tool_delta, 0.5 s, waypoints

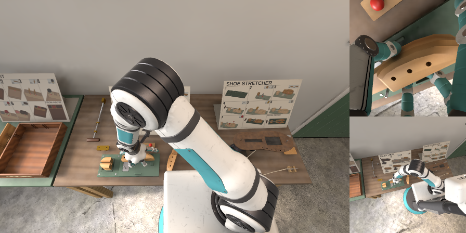R -179 854 293, 0 100 8, 8 8 -99, 38, tips 0 -29 147, 89 -29 145, 16 21 146, -16 21 146, -95 -30 143. Base. Camera 917, 0 84 54, 100 0 0

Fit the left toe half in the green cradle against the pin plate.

R501501511500500500485t500511495i500500500m500492497r500491497l500500500 B500500500
